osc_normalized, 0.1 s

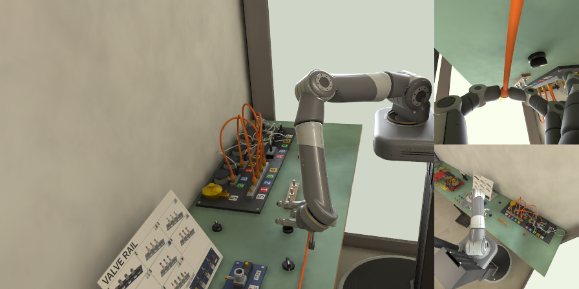R 359 332 73, 19 -74 -65, 98 10 18, 10, tips 0 -21 158, 30 106 171, 0 12 160, -30 111 168. Base. Camera 176 1547 1019, 33 -83 -46, -94 -31 -12

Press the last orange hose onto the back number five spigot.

[-0.003, -0.052, 0.088, 0.017, -0.125, 0.027, 1.00, 0.000, 0.016, -0.012, 0.000, -0.011, 0.005, 0.000, -0.022, -0.019, 0.000, 0.000, 0.000, 0.000, 0.000, 0.000]
